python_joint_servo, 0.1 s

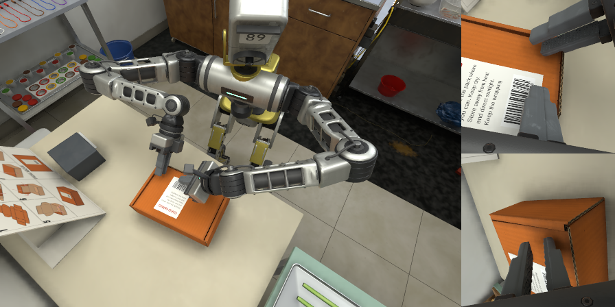R joints 104 43 -88 135 -120 92 2, 431 -124 97, 72 -1 -70, -70 3 -72, 15. L joints 114 31 -112 101 -34 37 -50, 431 -46 93, -2 -77 -64, -100 4 -1, 0. Torso joints 222. Base. Camera 642 175 728, -48 -17 -86, -38 93 3
right.servo_j([1.813, 0.754, -1.538, 2.353, -2.103, 1.612, 0.039])
right.gripper.move(0.015)
left.servo_j([1.991, 0.540, -1.949, 1.755, -0.600, 0.652, -0.876])
left.gripper.move(0.000)
torso.move(0.222)
base.move(0.000, 0.000, 0.000)

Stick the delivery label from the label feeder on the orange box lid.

right.servo_j([1.811, 0.765, -1.543, 2.348, -2.096, 1.609, 0.020])
right.gripper.move(0.020)
left.servo_j([1.996, 0.535, -1.954, 1.751, -0.599, 0.663, -0.866])
left.gripper.move(0.015)
